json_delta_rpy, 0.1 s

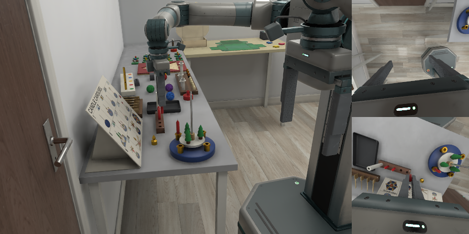R 607 -118 130, 1 0 -100, -3 100 0, 10. L 414 441 260, 0 0 -100, 0 -100 0, 128. Base. Camera 766 892 541, -18 -89 -42, -97 22 -4

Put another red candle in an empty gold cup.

{"right": {"position": {"x": -2.0, "y": 22.3, "z": 1.9}, "rotation": {"roll": -0.1, "pitch": 0.0, "yaw": 4.1}, "grip": 0.05}}
